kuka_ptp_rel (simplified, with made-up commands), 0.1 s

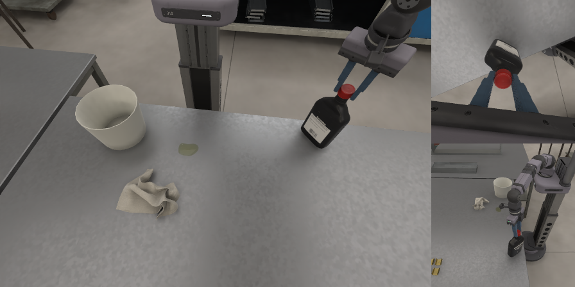R joints -57 64 45 13 71 -93, 333 518 240, -17 12 -98, -57 -82 0, 38. Torso joints 941. Camera 817 209 661, -52 -8 -85, -14 99 0

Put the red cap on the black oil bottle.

PTP_REL {A1 0.01, A2 1.03, A3 -0.89, A4 0.02, A5 -0.07, A6 -0.03}
GRIP(28.7)
